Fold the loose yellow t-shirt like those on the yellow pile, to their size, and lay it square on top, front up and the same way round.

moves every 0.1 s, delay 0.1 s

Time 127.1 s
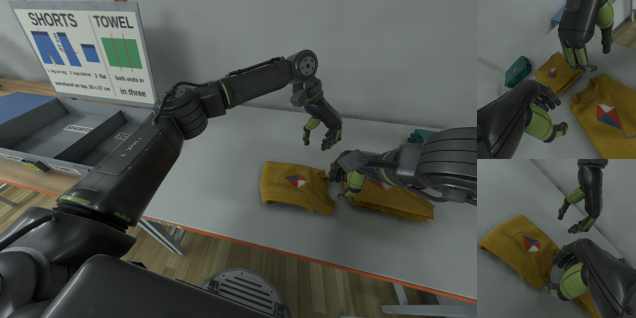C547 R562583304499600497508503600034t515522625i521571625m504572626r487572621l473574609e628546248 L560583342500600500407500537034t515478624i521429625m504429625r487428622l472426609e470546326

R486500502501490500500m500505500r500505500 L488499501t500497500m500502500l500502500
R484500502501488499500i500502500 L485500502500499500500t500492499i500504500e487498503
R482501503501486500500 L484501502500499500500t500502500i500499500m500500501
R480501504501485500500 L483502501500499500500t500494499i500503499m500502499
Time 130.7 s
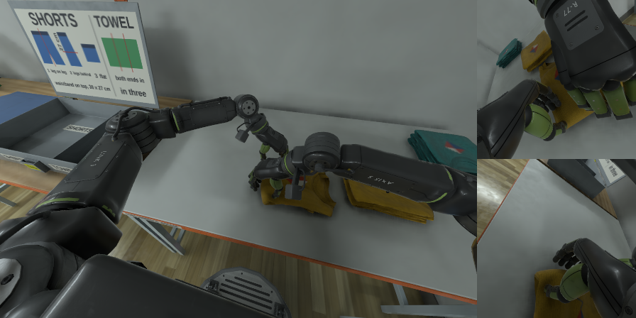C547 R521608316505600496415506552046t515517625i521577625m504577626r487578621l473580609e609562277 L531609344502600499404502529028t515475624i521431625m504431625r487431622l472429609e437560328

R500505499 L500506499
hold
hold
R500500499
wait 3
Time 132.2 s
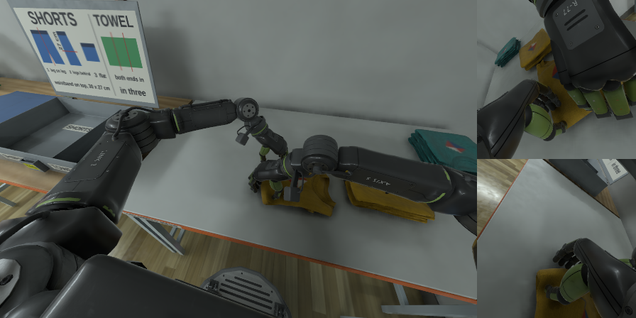C547 R522609316506600496415507552046t515516624i521577625m504577626r487578621l473580609e609562277 L531610344502600499404502529028t515475624i521431625m504431625r487431622l472429609e437560328

hold
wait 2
R500502499 L500501499t500501500
L500502499m500499500
R500502499
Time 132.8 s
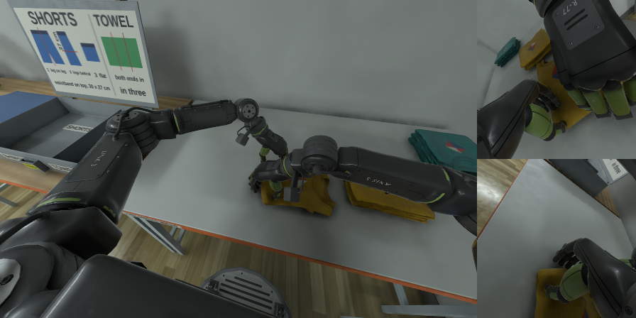C547 R522610316506600496415507552046t515516624i521577625m504577626r487578621l473580609e609562277 L531611344502600499404502529028t515475624i521431625m504431625r487431622l472429609e437561328

hold
Li500500501
hold
Rt501499500
R500503499 L500502499
L500503500m500499501
R500503499 Li500499500
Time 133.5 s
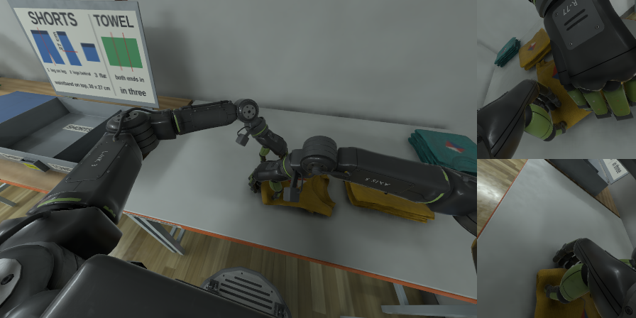C547 R522610317506600496415507552046t515516624i521577625m504577626r487578621l473580609e609562277 L531611344502600500404502529028t515475624i521432626m504431625r487431622l472429609e437561328

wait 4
Li500498500
Rt501500501
Rt500505500i500495500m500494499r500495500l500496500 Lt500495500i500505500m500504500r500506500l500505500
Lm500505500
R501502499i500495500r500495500l500496500 Lt500495500i500505500m500505500r500506500l500505500
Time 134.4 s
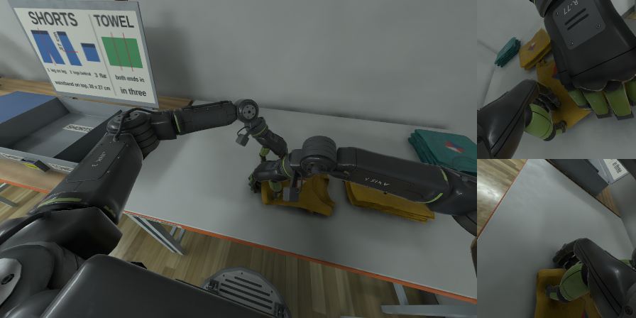C547 R522610317506600496415507552043t515517624i521575625m504575625r487576621l473578609e609562277 L531611344502600499404502529025t515473624i521433626m504433625r487434622l472431609e438561328

Rt500505500i500495500m500496500r500495500l500496500 Lt500495500i500507500m500505500r500506500l500505500
Ri500495500m500496500r500495500l500496500 Lt500495500m500505500r500506500l500505500
Rt500501500i500495500m500496500r500495500l500496500 Lt500495500i500507500m500505500r500506500l500505500
Rt500499500i500495500m500496500r500495500l500495500 Lt499493500i500509499m500505500r500506500l500505500
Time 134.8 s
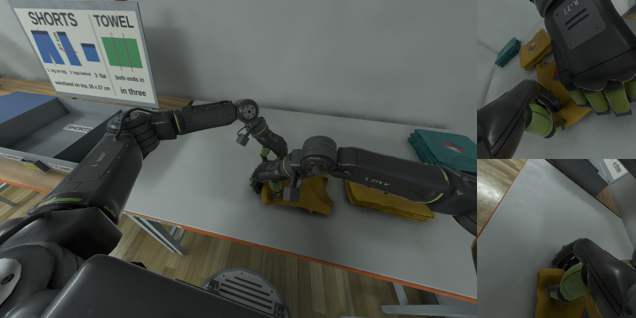C547 R522610317506600496415507552036t515518625i521568625m504569625r487570622l473573609e609562277 L531611344502600500404502529017t516470625i521438626m504438626r487441622l472437609e437561328

Ri500495500m500496500r500495500l500495500 L498503499t499493499i500509499m500506500r500506500l500505500
Ri500495500m500496500r500495500l500495500 Lt500491499i500505499m500506500r500506500l500505500
Rt500501500i500495500m500496500r500495500l500495500 Lt500496499m500506500r500506499l500505500
Ri500495500m500496500r500495500l500495500 Lm500507499r500506499l500505500
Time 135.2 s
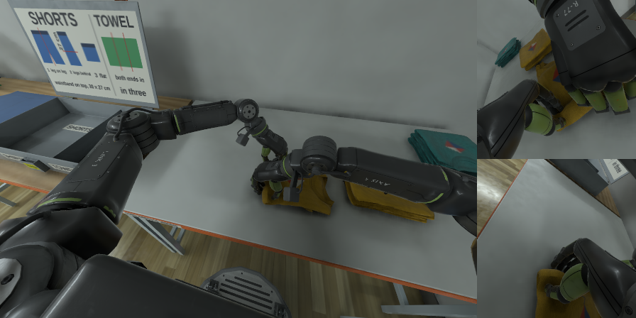C547 R522610317506600496415507552032t515517624i521563625m504564625r487564622l472567609e609562277 L531611344503600500404503529009t515467625i522443627m504442626r487448622l472443609e437561328

Ri500495500m500496500r500495500l500494500 Lt500491497i499507498m500504498r500502500l501505500
Ri500495500m500496500r500495500l500494500 Lt502478493i499513496m500506497
Ri500494500m500496500r500494500l500494500 Lt503467486i498519493m501508495
Ri500494500m500496500r500494500l500494500 Lt504467484i498518492m501508496l500501500
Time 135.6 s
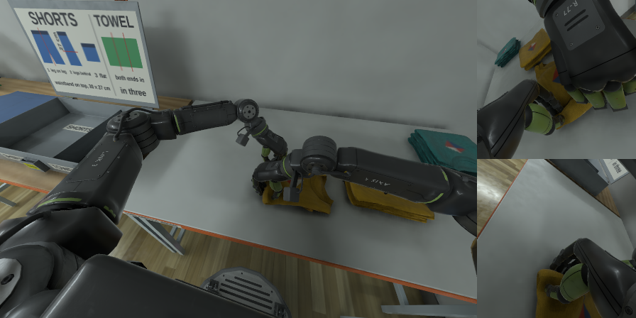C547 R522610317506600496415507552026t515517624i521557626m504560625r487559622l472560609e609562277 L531611344502600500404502529000t516461624i521447626m504446625r487451622l473449609e437561328

Ri500494500m500496500r500494500l500494500 Lt504469484i499519491m501508496r500501500l500501500
Ri500494499m500495500r500493499l500494500
R500502499i500494498m500495500r500493499l501494500 Lm500508496l500501500
Rm500495500r500494499l501495500
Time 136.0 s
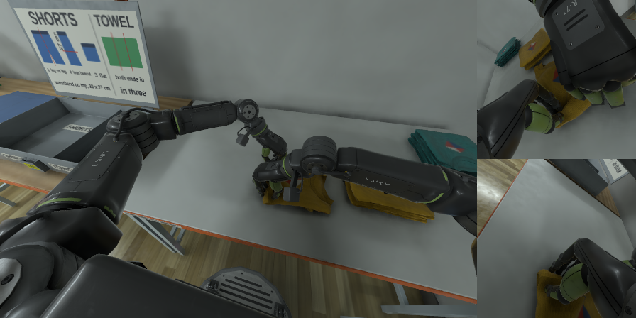C547 R522610317506600496415507552021t515517624i521550626m504555625r487552622l472553610e609562277 L531611344502600499404502529000t515459623i520446626m505447624r487452622l473450609e437561328

Rm500495500 Lt504470485i500520491
Rm500495500
Rt501509500i500500501m500499500
Rt502523496i499494498m500497498 Ll500501500
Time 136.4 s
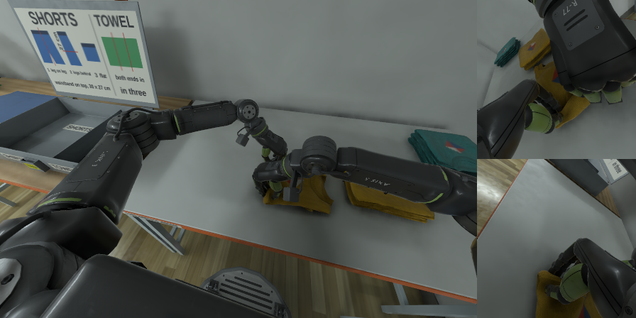C547 R522610317506600496415507552017t514517624i521547624m504549626r487548622l473549610e609562277 L531611344502600499404502529000t515458623i519446626m504448624r487452622l472450609e437561328

Rt503536491i498487494m501493496
Rt505540486i498482491m501489495
Rt505535487
Rt505535486i497485492m500489495
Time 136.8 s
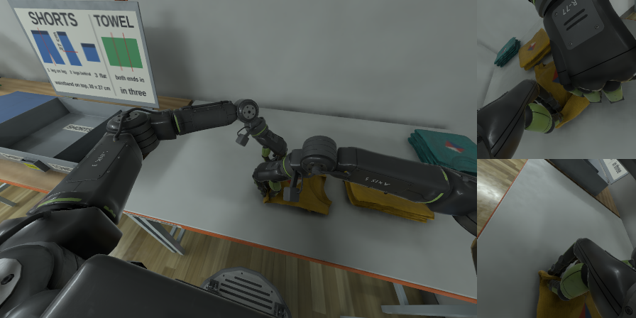C547 R522610317506600496415507552004t514527624i521545624m506548625r487549622l473549610e609562277 L531611344502600499404502529000t515458623i519446626m504448624r487452622l472451609e437561328

Rt505535486
Rt505536486 L500502500
R501500499 L500500500
R501497499 L500497500
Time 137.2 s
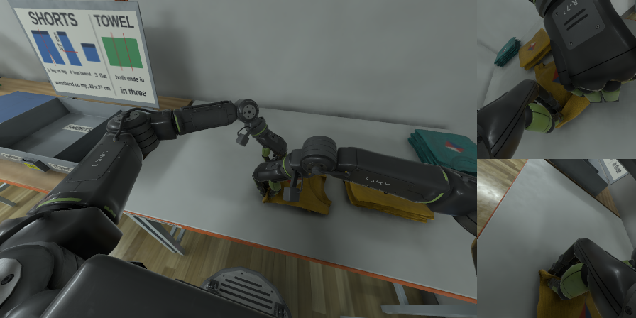C547 R522610317506600496415507552004t513528624i521546624m503547626r487549622l473549610e609562277 L531611344502600499404502529000t515458623i519446626m504448624r487452622l472451609e438561328

R501493499500501500500t506536485 L501493499500500499500
R502489499 L501489499
R502487498m503490494 L501486499500500498500
R502486498500501499500 L502485498
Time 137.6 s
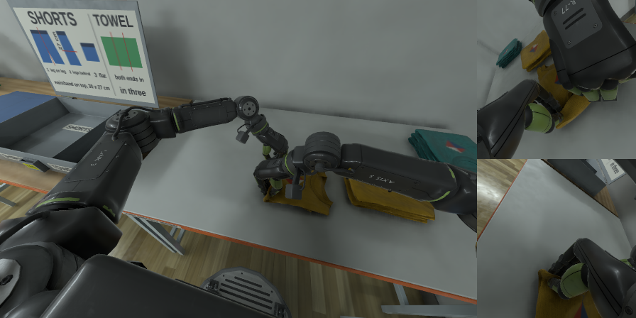C547 R522607316506600496416507553003t513529624i521546624m502548626r487549622l473549610e609561277 L531608344503600499404503529000t515458623i519446626m504448624r487452622l472451609e437560328

R502485498 L501485498500500499500
R501486499500501499500 L501486499499500499500
R502487499 L501487499499500498500
R501488499500501500500t506536485 L502488499
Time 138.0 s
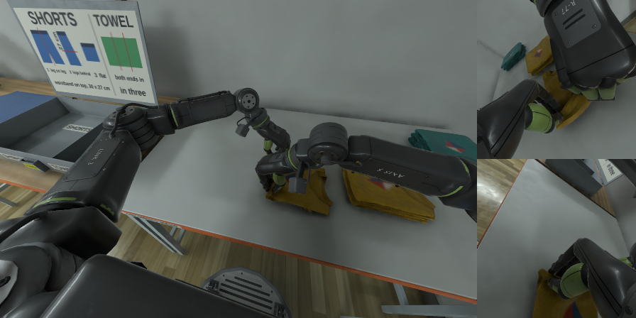C547 R523601316507600496416508554003t513529624i521546624m502548626r487548622l473549610e609557277 L532602344505600498404505529000t515458623i519446626m504448624r487452622l472451609e437558328

R501490499 L501490499500500499500
R501493499 L501492499
R501496499
hold
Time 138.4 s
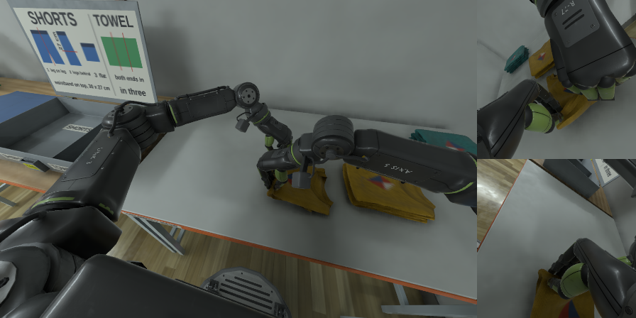C547 R524598316507600496417508555003t513529624i521547624m502548626r487548622l473549610e610555276 L533599343507600498404507529000t515458623i519446626m504448624r487452622l472451609e437557328

hold
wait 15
R499499499500501500500
hold
hold
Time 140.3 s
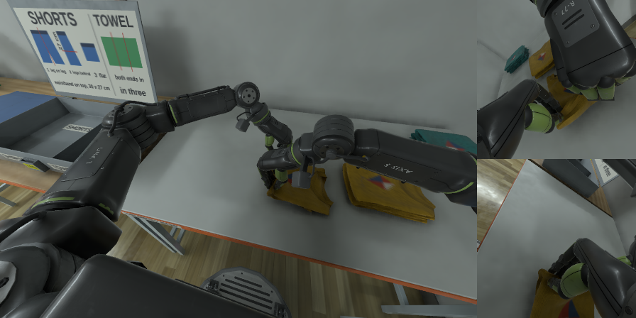C547 R524598316507600495417508555003t513529624i521547625m502548626r487548622l473549610e610555276 L533599343506600498404507529000t515458623i519446626m504448624r487452622l472451609e437557328

R501495499 L501495499500500499500
R503490499500500499500 L502491498
R505485498500501499500 L504486498500500499500
R506483498499502499500 L505483497499500498500
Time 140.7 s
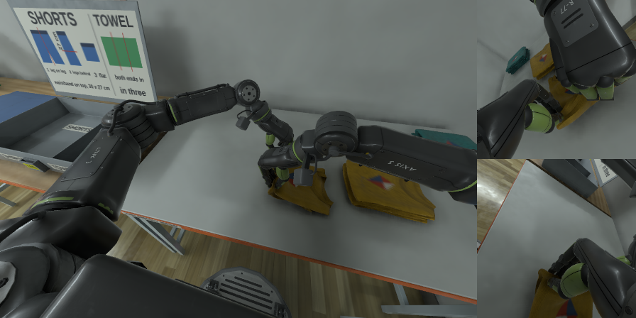C547 R525595316508600495417509555003t513529624i521547625m502548626r487548622l473549610e610554276 L534596343507600498405508529000t515458623i519446626m504448624r487452622l472451609e437556328

R506481498499502499500 L507480497499500497500e504491501
R507480498499502499500 L507479498
R508479498499502499500 L508479498500500498500
R509479498499502499500 L508480497499500497500
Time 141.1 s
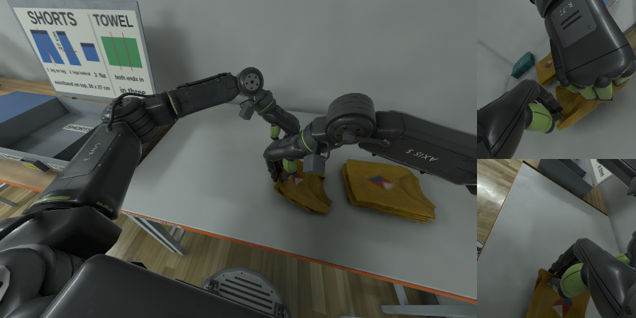C547 R528587315508599494419510558003t513529624i521547624m502548626r487548622l473549610e611550275 L537588343510599497405511529000t515458623i519446626m504448624r487452622l472451609e439553328

R509479498500502499500 L509480498499500497500
R509480498500502499500 L509480498499500497500
R509481498499503499500 L509480498
R509481498499503499500 L509480498500500497500
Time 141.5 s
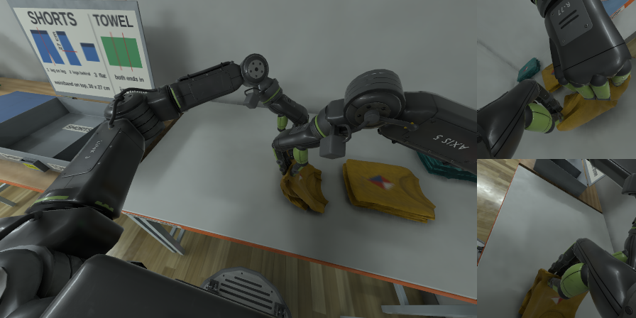C547 R532578315509599493421512560003t513529624i521547624m502548626r487548622l473549610e613545273 L541580342515599495405516528000t515458623i519446626m504448624r487452622l472451609e442550328

R510481498499503499500 L510480498500500497500
R511481499499503499500 L510481498499500497500
R511482499499503499500 L511481498499500497500e511491500
R511482499500504499500 L512482499499500497500e510490499
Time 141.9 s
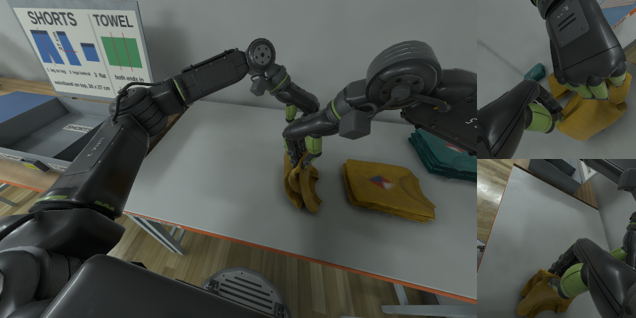C547 R537571314510599491424513564003t513529624i521547624m502548626r487548622l473549610e614541271 L546572342519598494406520528000t515458623i519446626m504448624r487452622l472451609e446548329

R512482499500504499500 L512482499500500497500e510492499
R512482499499504499500 L512481499500500497500
R512482499499503499500 L511481500499500497500
R512482500500503499500 L511482500499500497500
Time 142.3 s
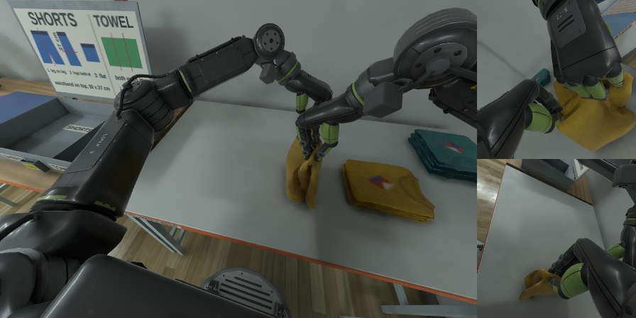C547 R542564314510599489428515568003t513529624i521547624m502548626r487548622l473549610e615538268 L551564342523597493407524528000t515458623i519446626m504448624r487452622l472451609e451544328

R512482500500504499500 L511482500500500497500
R512482500499504499500 L511482499500500497500
R511482501499504499500e501489494 L512482500499499497500
R512482501500504499500 L512481501499499497500
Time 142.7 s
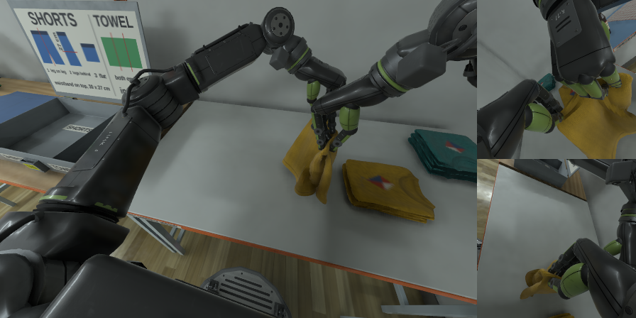C547 R548556314511599488432516571003t513529624i521547624m502548626r487548622l473549610e616535266 L557557342527596492408528528000t515458623i519446626m504448624r487452622l472451609e456541328

R512482502500504499500 L512482501499499497500
R512482502500504499500 L511482502500498497500
R511484502500504499500 L510484502500498497500
R510485502500503499500 L510485502
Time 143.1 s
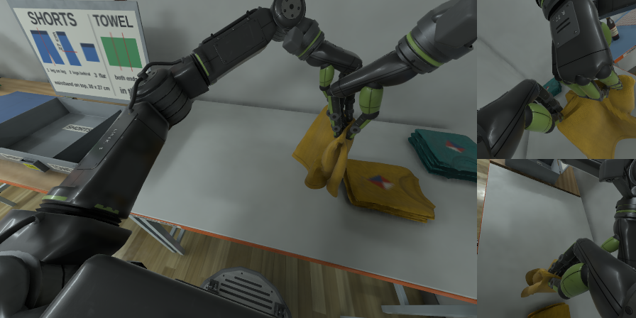C547 R553549316511599487436517575003t512529624i521547624m502548626r487548622l473549610e616531264 L562549343531595492409532525000t515458623i519446626m504447624r487452622l472451609e462538326

R508488501499503499500 L508487502500499498500
R506491500 L505490501
R502494500500501500500 L501495500
hold
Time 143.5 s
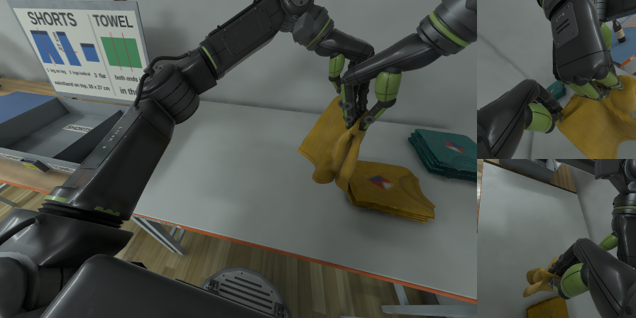C547 R557545316511598486439518577003t512529624i521547624m502548626r487549622l473549610e616529263 L566545344533594492409534524000t515458623i519446626m504447624r487452622l472451609e467536325

hold
L499499500
hold
hold
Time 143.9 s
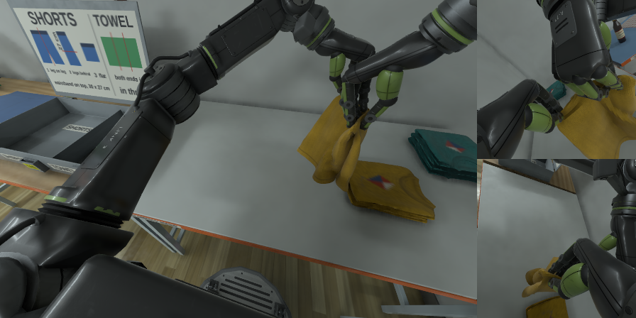C547 R557544316511598486439517577003t512529624i521547624m502548626r487549622l473549610e616529263 L566545344533594492409534524000t515458623i519446626m504447624r487452622l472451609e467535325

hold
hold
R498499499 L497498499
R497499499
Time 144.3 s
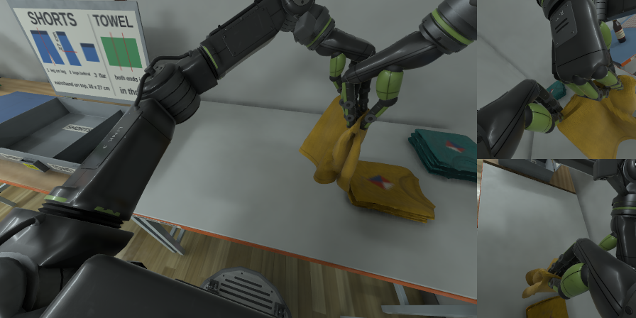C547 R557544316511598486439517577003t512529624i521547624m502548626r487549622l473549610e616529263 L566545344533594492409534524000t515458623i519446626m504447624r487452622l472451609e467535325

hold
hold
hold
hold
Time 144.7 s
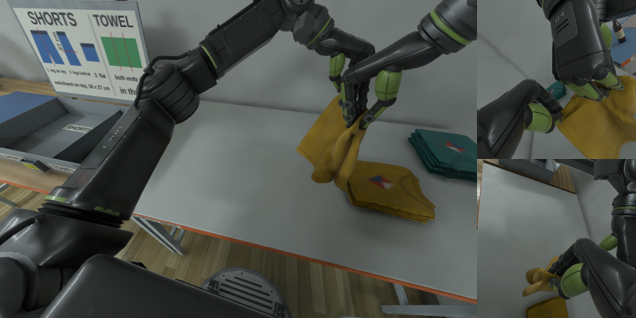C547 R557544316511598486439517577003t512529624i521547624m502548626r487549622l473549610e616529263 L566545344533594492409534524000t515458623i519446626m504447624r487452622l472451609e467535325

L498499500
hold
hold
hold
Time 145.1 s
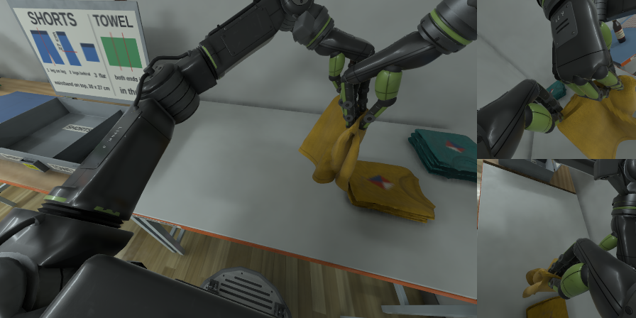C547 R557544316511598486439517577003t512529624i521547624m502548626r487549622l473549610e616529263 L566545344533594492409534524000t515458623i519446626m504447624r487452622l472451609e467535325

hold
hold
hold
hold
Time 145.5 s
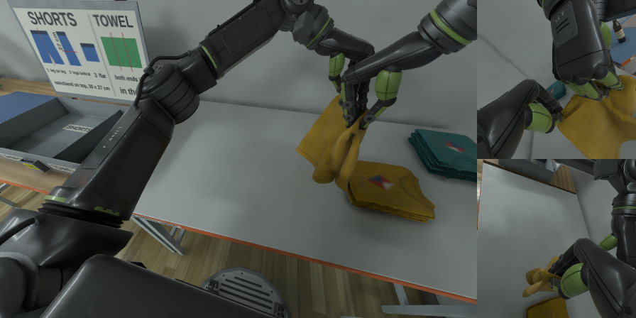C547 R557544316511598486439517577003t512529624i521547624m502548626r487549622l473549610e616529263 L566545344533594492409534524000t515458623i519446626m504447624r487452622l472451609e467535325

hold
hold
hold
B501497498
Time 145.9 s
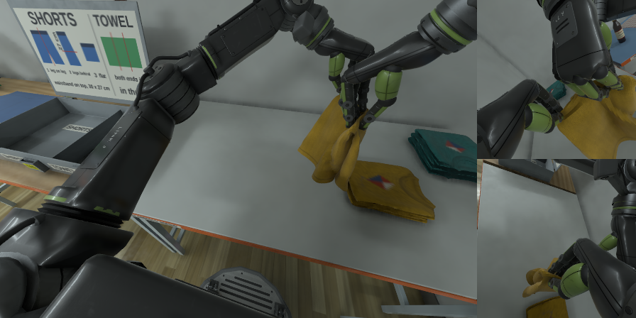C547 R557544316511598486439517577003t512529624i521547624m502548626r487549622l473549610e616529263 L566545344533594492409534524000t515458623i519446626m504447624r487452622l472451609e467535325

B503487493
B506474487
B509462481
B510453475
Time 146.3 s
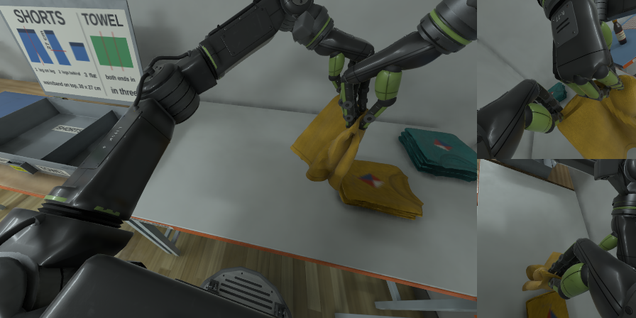C547 R557544316512598486439518577003t512529624i521547624m502548626r487549622l473549610e616529264 L566544344534594492409535524000t515458623i519446626m504447624r487452622l472451609e466535324

L504499498500500500500 B511447472
Rt507536485 B512446472
B511450475
B509457478
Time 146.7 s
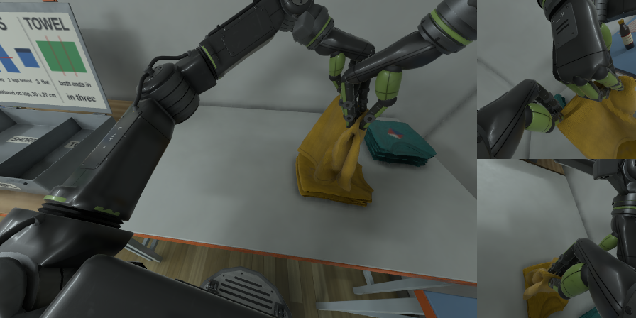C547 R557544316510599486439517577003t512529624i521547624m502548626r487549622l473549610e612529264 L566545344533594492409534524000t515458623i519446626m504447624r487452622l472451609e462536325

B507468483
B504480489
hold
hold
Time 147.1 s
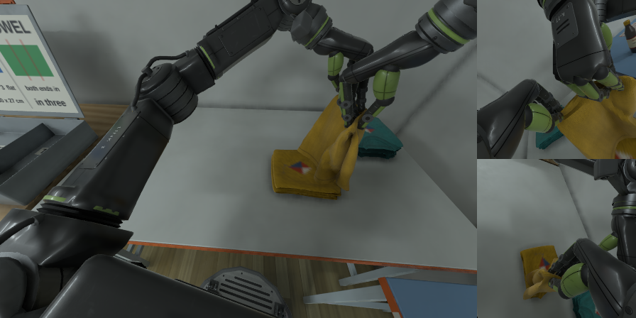C547 R556544316510599486439517577003t512530624i521547624m502548626r487549622l473549610e614528264 L565545344533594491409534524000t515458623i519446626m504448624r487452622l472451609e464536325

hold
hold
hold
hold
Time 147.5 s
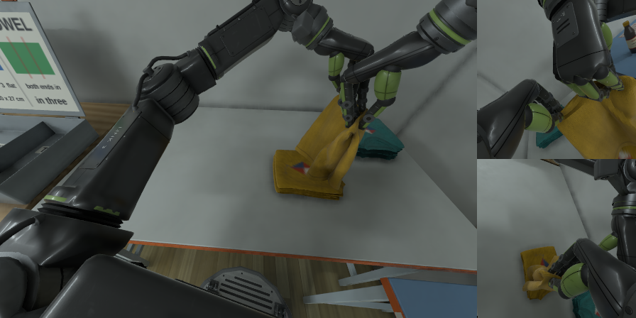C547 R557544316511598486439517577003t512530624i521547624m502548626r487549622l473549610e617529263 L566544344533594491409535524000t515458623i519446626m504448624r487452622l472451609e467536325

L499499499
hold
hold
hold
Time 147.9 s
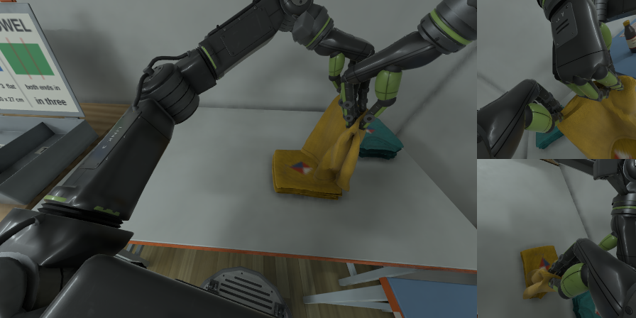C547 R557544316511598486439517577003t512530624i521547624m502548626r487549622l473549610e616529263 L566544344533594492409534524000t515458623i519446626m504448624r487452622l472451609e467536325

hold
hold
hold
hold
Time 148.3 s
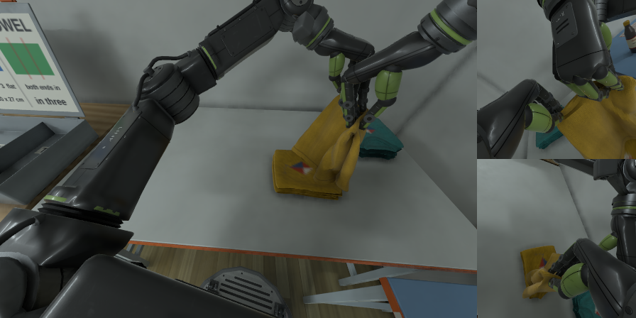C547 R557544316511598486439517577003t512530624i521547624m502548626r487549622l473549610e616529263 L566545344533594491409534524000t515458623i519446626m504448624r487452622l472451609e467536325

hold
hold
hold
hold
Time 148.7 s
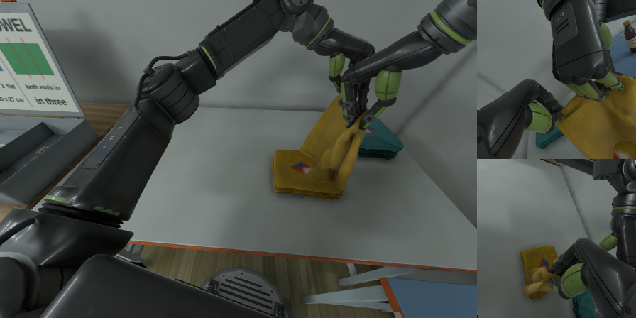C547 R557544316511598486439517577003t512530624i521547624m502548626r487549622l473549610e616529263 L566545344533594491409534524000t515458623i519446626m504448624r487452622l472451609e467536325

hold
hold
hold
hold
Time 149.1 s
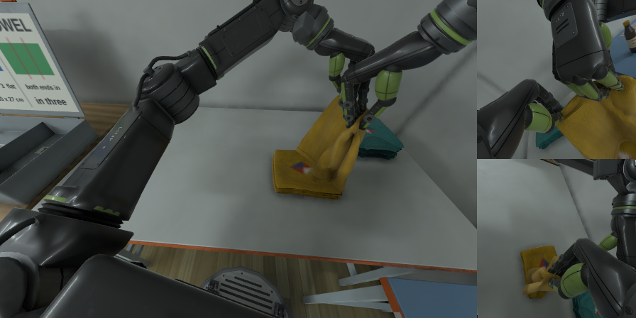C547 R557544316511598486439517577003t512530624i521547624m502548626r487549622l473549610e616529263 L566545344533594491409534524000t515458623i519446626m504448624r487452622l472451609e467536325

hold
hold
hold
hold
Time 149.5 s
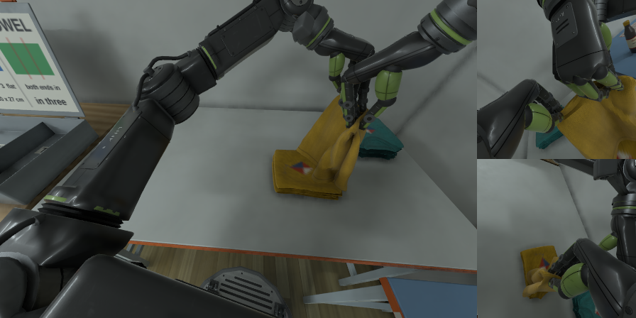C547 R557544316511598486439517577003t512530624i521547624m502548626r487549622l473549610e616529263 L566545344533594491409534524000t515458623i519446626m504448624r487452622l472451609e467536325

hold
hold
hold
hold
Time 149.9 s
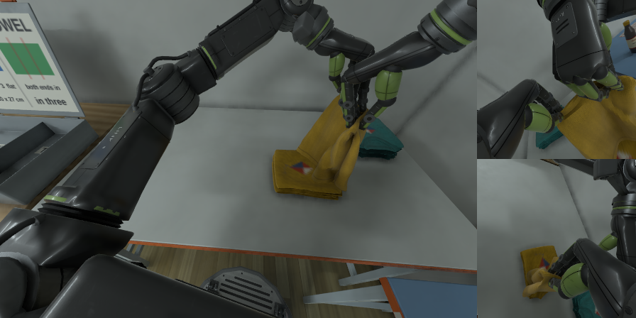C547 R557544316511598486439517577003t512530624i521547624m502548626r487549622l473549610e616529263 L566545344533594491409534524000t515458623i519446626m504448624r487452622l472451609e467536325

hold
hold
hold
hold
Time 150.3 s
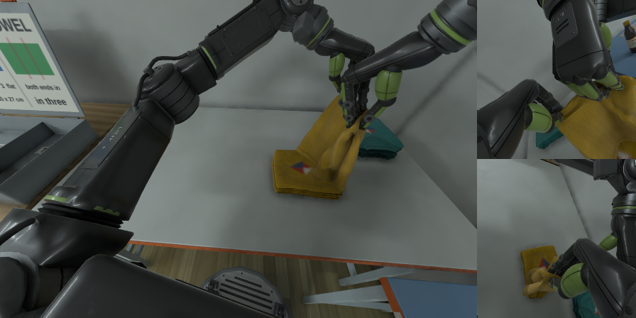C547 R557544316511598486439517577003t512530624i521547624m502548626r487549622l473549610e616529263 L566545344533594491409534524000t515458623i519446626m504448624r487452622l472451609e467536325

hold
hold
hold
hold
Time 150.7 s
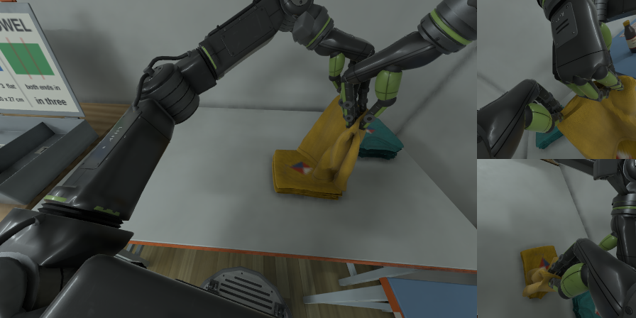C547 R557544316511598486439517577003t512530624i521547624m502548626r487549622l473549610e616529263 L566545344533594491409534524000t515458623i519446626m504448624r487452622l472451609e467536325

hold
R503499500500501499500 L503499499500500498500
R507499500499503499500 L507499500499499497500
R512499500498505498500 L512500500499499495500
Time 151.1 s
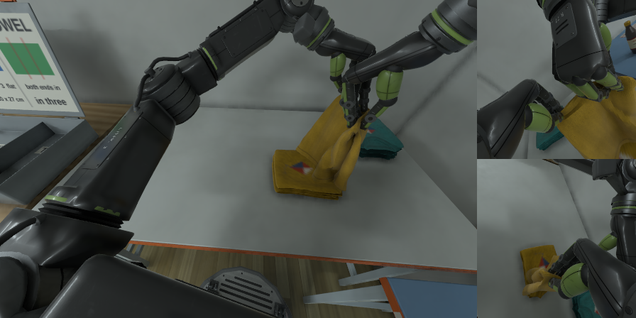C547 R558544317511598486440518578003t512530624i521547624m502548626r487549622l473549610e616529263 L567545344535593491410536524000t515458623i519446626m504448624r487452622l472451609e467536325

R515500501498506498500 L515499500499498494500
R517500502497506498500 L518500500498498493500
R519500501497507497500 L519500500498498492500
R519500501497507497500 L519501501498498492500
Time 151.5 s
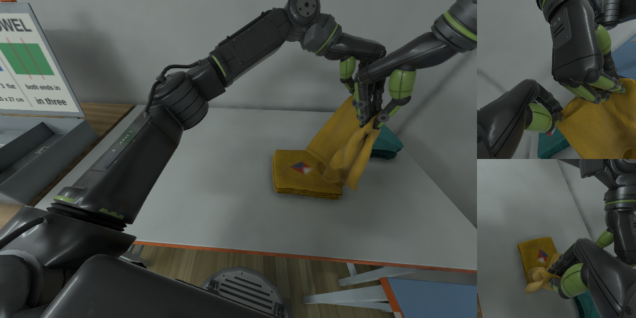C547 R565545317512597481447523582003t511530624i521547624m502548626r487549622l473549610e617529261 L575545344543590490413544520000t515458623i519446626m504447624r487452622l472451609e471539324

R518501501497507498500 L519501500499498492500
R518502501497507498500 L519502500499497492500
R519502501496507497500 L519502500499497492500e509506497
R518501501496507498500 L519502500499497492500e509502497
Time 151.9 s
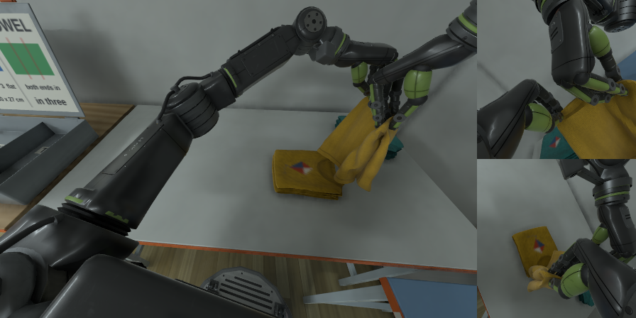C547 R574546318513596475456528586003t511530624i521546624m502548626r487549622l473549610e619529259 L584546344554584489418555516000t515458623i519446626m504447624r487452622l472451609e476543323

R518501501496507498500 L519501500499497492500e510503496
R518503501497508498500 L519503500499497493500e512504495
R518504501497508498500 L519505500499496493500e512504496
R517505501496507498500 L518505500499496492500r500501500e510508496
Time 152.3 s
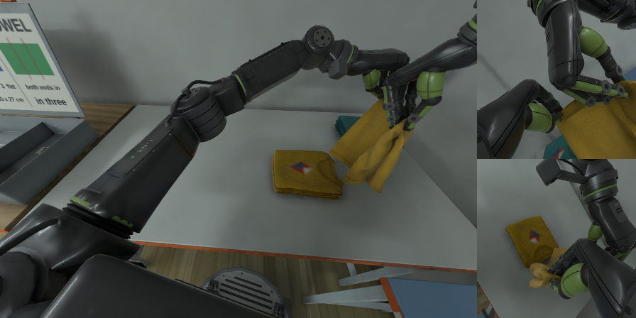C547 R582547318512594468467534588003t511529624i521546624m502548626r487549622l473550610e619529258 L594547344562578490423563512000t515458623i519446626m504447624r487452622l472451609e480544322

R517506501496507498500 L518506500499496492500e511509495
R516507500496507498500 L517507500499496493500e514508495
R515506500496507498500 L516506500500496494500m501508496e514509494
R511505500497506499500 L512505499500497495500e512509495
